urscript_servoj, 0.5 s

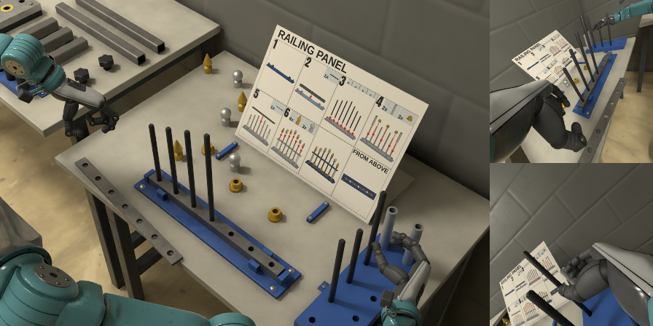R joints 57 38 20 31 97 -71 -6, 653 -485 156, 40 91 -9, 92 -40 0, 25, tips 15 26 124, 24 67 125, 7 67 125. L joints 105 63 -93 126 83 -50 36, 456 148 171, -15 -21 -97, -82 58 0, 23, tips 17 -20 107, 16 -74 108, 6 -43 74. Torso joints 216. Base. Camera -44 -760 1117, 51 47 -73, 67 -74 0
servoj([0.9897, 0.6611, 0.3537, 0.5333, 1.6883, -1.2413, -0.1065]) # right
rq_move(188) # right
set_thumb([0.015, 0.026, 0.124]) # right
set_index([0.024, 0.067, 0.125]) # right
set_middle([0.007, 0.067, 0.125]) # right
servoj([1.8322, 1.1007, -1.6217, 2.2035, 1.4553, -0.8731, 0.6209]) # left
rq_move(193) # left
set_thumb([0.017, -0.020, 0.107]) # left
set_index([0.016, -0.074, 0.108]) # left
set_middle([0.006, -0.043, 0.074]) # left
set_torso([0.216])
set_base([0.000, 0.000, 0.0000])

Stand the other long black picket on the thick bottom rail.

servoj([0.9165, 0.5746, 0.3512, 0.7022, 1.6628, -1.1420, -0.0234]) # right
set_index([0.023, 0.066, 0.125]) # right
set_middle([0.007, 0.066, 0.125]) # right
set_index([0.016, -0.074, 0.109]) # left
